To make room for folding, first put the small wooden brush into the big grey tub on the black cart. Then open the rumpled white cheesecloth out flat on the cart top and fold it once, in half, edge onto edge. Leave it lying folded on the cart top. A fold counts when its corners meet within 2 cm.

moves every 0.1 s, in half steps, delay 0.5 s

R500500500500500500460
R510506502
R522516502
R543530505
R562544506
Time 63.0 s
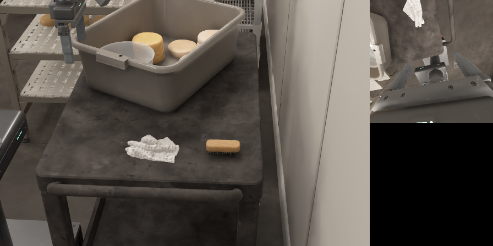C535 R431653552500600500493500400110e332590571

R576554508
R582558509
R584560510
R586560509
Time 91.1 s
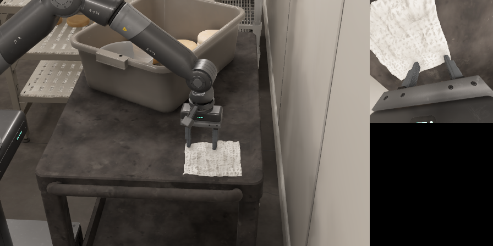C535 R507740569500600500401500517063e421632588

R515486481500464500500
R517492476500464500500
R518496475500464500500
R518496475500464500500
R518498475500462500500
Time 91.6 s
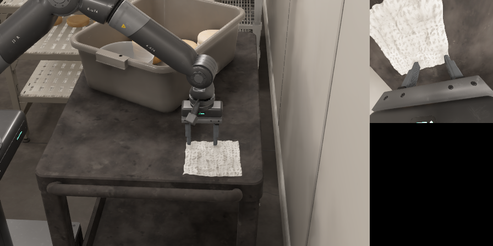C535 R508736568500600500400500499059e421630585

R518496475500462500500
R517496473500464500500
R518496475500464500500
R517496473500464500500
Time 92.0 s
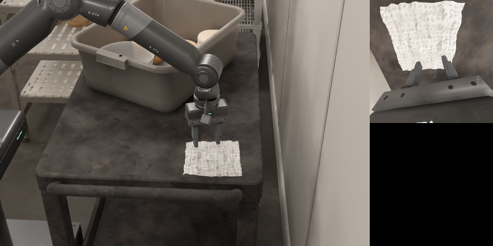C535 R511734563500600500404500472043e423632579

R518496477500462500500
R517496476500462500500
R518496475500464500500
R518496475500464500500
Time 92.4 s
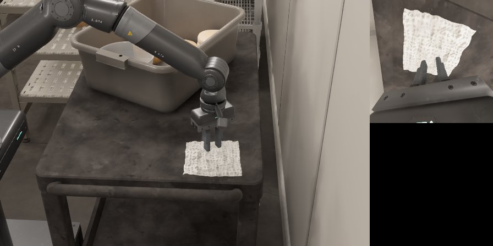C535 R515733557500600500415500447025e425634574

R518496475500464500500
R517494476500464500500
R517496473500464500500
R518498475500464500500
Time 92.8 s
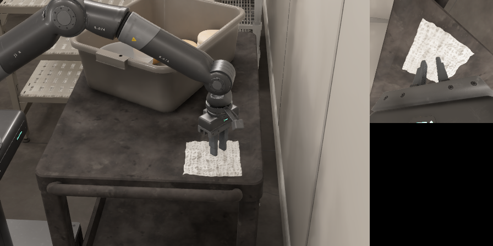C535 R519732552500600500433500426025e427638568

R518496475500464500500
R517496476500462500500
R517496476500462500500
R518496477499466498500
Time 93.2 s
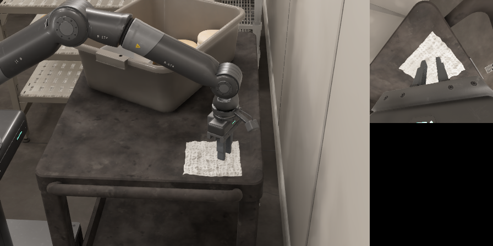C535 R523731547500600500455500411025e429642563

R514496479500470500500
R509496486500482500500
hold
hold
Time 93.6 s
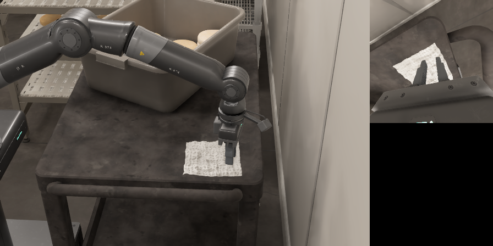C535 R527731541500600500482500402025e432646558

R500500500
R500502500
R500514500503500501500
R499526498506500499500
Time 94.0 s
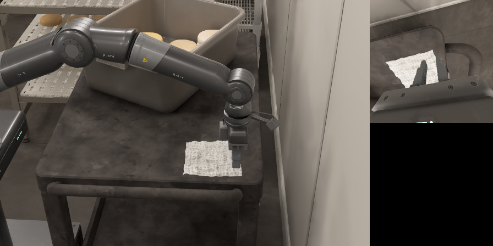C535 R529730538500600500499500400025e433649556

R501534497509500500500
R501534497
R500532500504500500500
R500524500502500499500
R499516498
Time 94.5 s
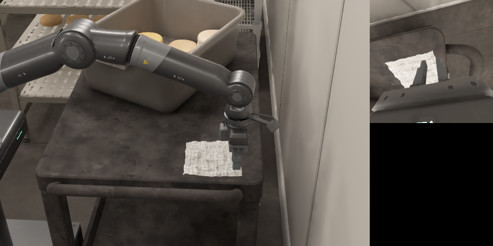C535 R529733537500600502499502400025e433651555

R500516500500500500476
hold
hold
hold
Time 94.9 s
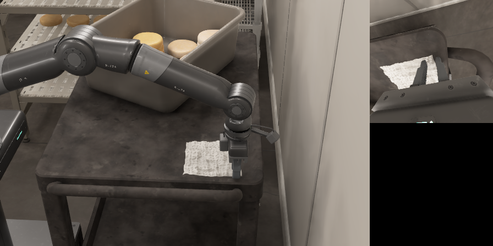C535 R529738537500600505499505400024e434653553

hold
R500504500
hold
hold
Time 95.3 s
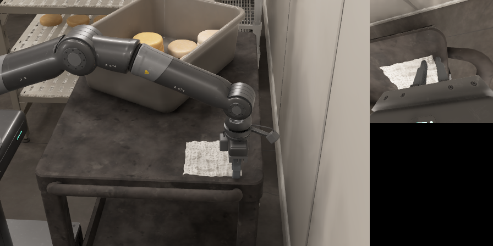C535 R529739537500600504499504400015e434654553

hold
hold
R501492502497500499520
R502482504494500501500
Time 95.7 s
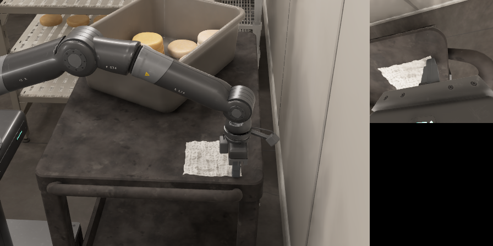C535 R529740537500600505499505400000e434654553

R503476505491500500500
R503480505
R501486502497500499500
R500496500498500501500
R500498500
R500500500
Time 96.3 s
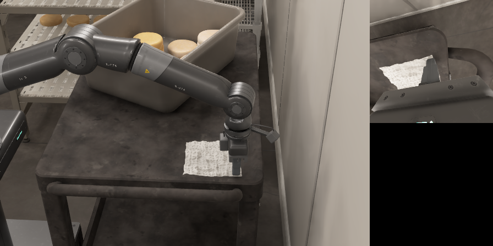C535 R530737538500600501499501400004e434653555

hold
hold
R499510503
R498520505
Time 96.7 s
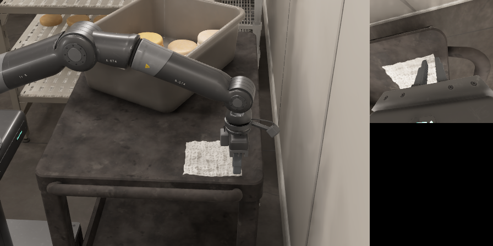C535 R530736538500600500499500400020e434652556

R498524505
R499520503
R499512503
hold
hold
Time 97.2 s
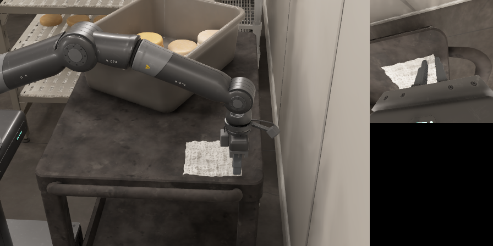C535 R530738539500600500499500400020e434653556

R500504500500500500490
R500504500500500500490
R498504501500500500490
hold
R500504500500500500491
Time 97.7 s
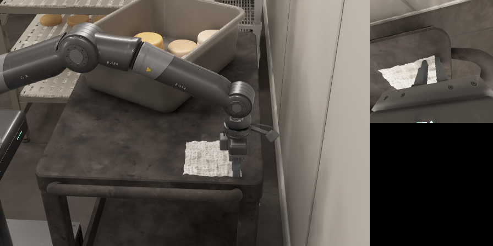C535 R530740539500600500499500400020e434653556

R500504500500500500495
R500504500500500500495
R500504500500500500495
hold
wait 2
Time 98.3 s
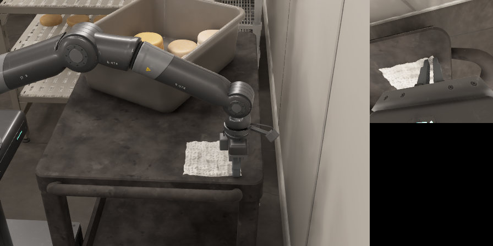C535 R529740539501600500499500400010e434653556

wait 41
R499486503
R498466510
R501448524
R501444536
R500452552500502500500
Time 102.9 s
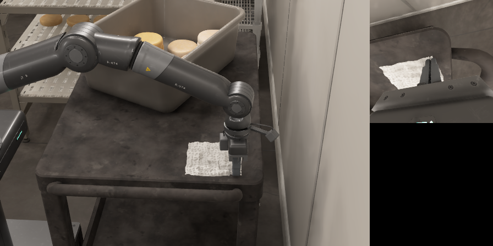C535 R530740539501600500499500400002e434653556

R498468562
R500492570501502502500
R499512568
R499534564500502500500
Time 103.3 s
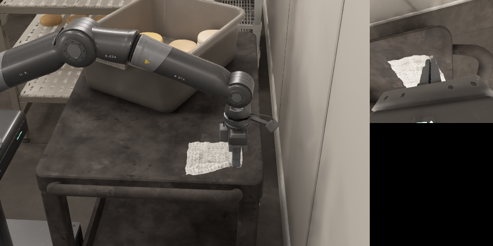C535 R530731544501600500499500400002e433648559

R501542554
R501546536500502500500
R499538521
R500522509
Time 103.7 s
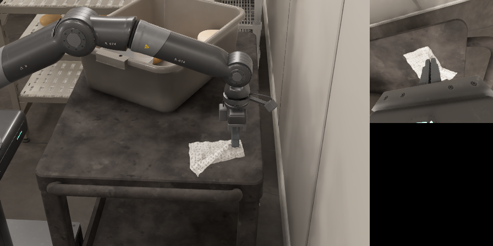C535 R529729558500600500498500400002e432646566

hold
hold
hold
hold
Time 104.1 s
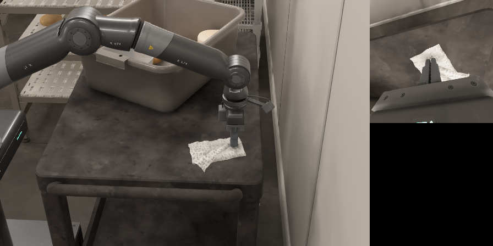C535 R529737566500600500496500400002e433649570

hold
hold
hold
hold
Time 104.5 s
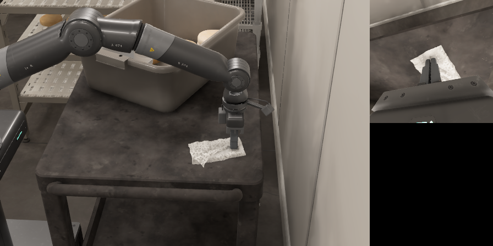C535 R530738566500600500496500400002e434649570

hold
hold
R498500501500500500516
hold
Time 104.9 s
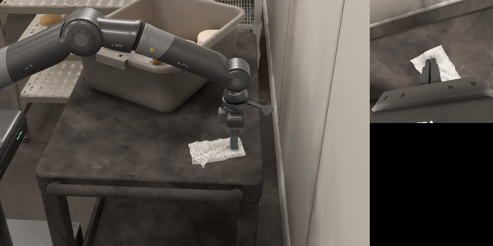C535 R530738566500600500496500400002e434649570

hold
hold
hold
hold
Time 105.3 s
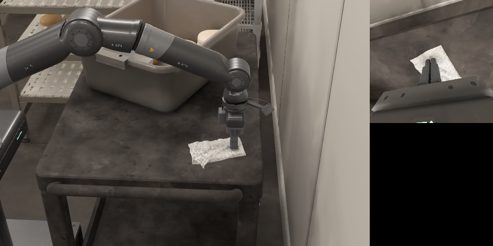C535 R529738566500600500496500400002e434649570

hold
hold
R499490498
R499474498
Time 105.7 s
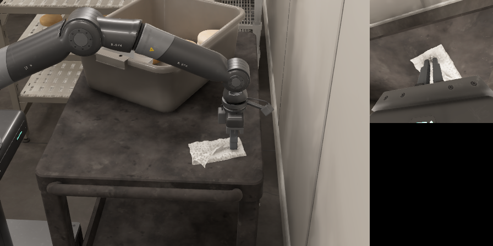C535 R529738566500600500496500400018e434649570

R489462488500500500508
R473458474
R453464452500502500500
R438480438500504500500
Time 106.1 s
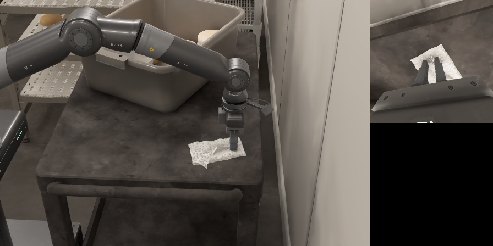C535 R529738566500600500496500400018e433649570

R431490428
R431492432500504500500
R441492443
R458494459
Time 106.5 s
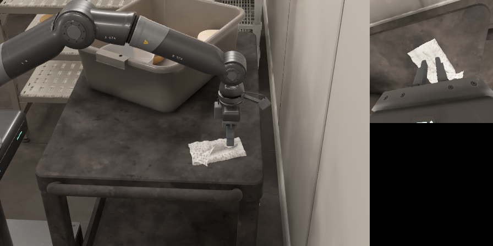C535 R524730561500600500496500400026e428640568

R476496476
R491498491
hold
hold
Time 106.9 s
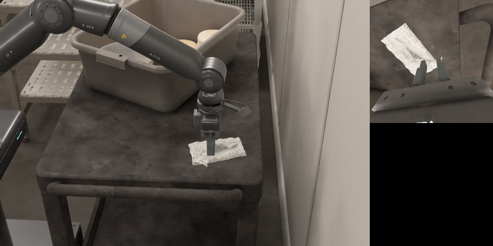C535 R510728547501600500493500400026e419628562

R500500500
R500504500501494502500
R504514500501482502500
R506520499500472500500
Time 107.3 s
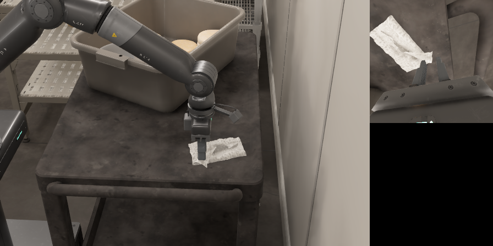C535 R507728544501600500493500400026e417626560

R507524501502468499500
R507522501503466501500
R508522498503466501500
R505524497500474500500
R504526498500488500500
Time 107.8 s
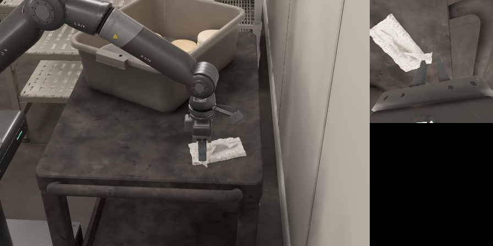C535 R507730544500600500502500400026e419627559

R502526499500496500500
R502524495
R501518497
R501508497
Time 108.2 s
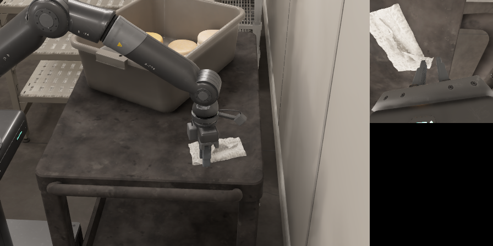C535 R509735543499600502526502403026e421631556

R500504500500500500474
hold
hold
hold
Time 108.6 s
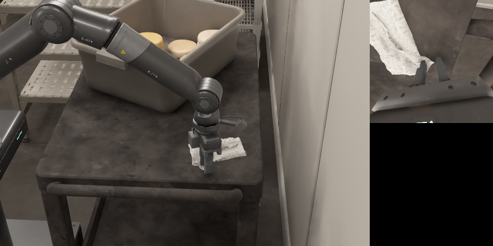C535 R509740543499600502529502404026e423633555

R499504498
hold
hold
hold
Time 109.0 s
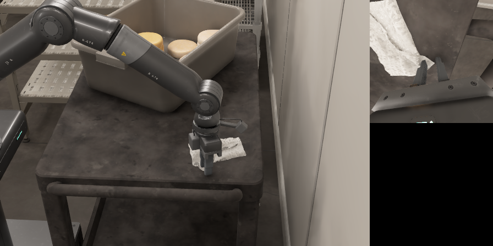C535 R510740543499600502529502404015e423633555

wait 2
R496486502497498499500
R492466506497496499500
R487446518497490499500
R480440526498484501500
R470446538498476501500
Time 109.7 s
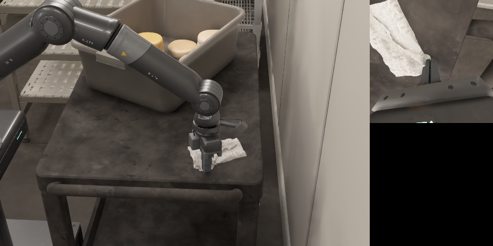C535 R510740543499600502529502404002e423633555

R462462549500470500500
R462486556500466500500
R464506557500464500500
R474526559500464500500
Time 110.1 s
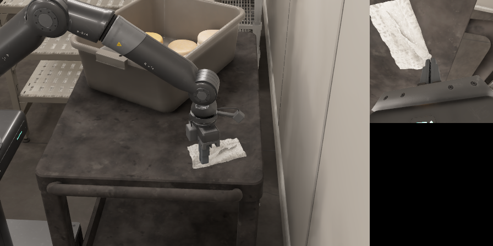C535 R507730546500600500536500407002e418627557

R484538556501466502500
R494542544501476502500
R499538528500488500500
R502522512
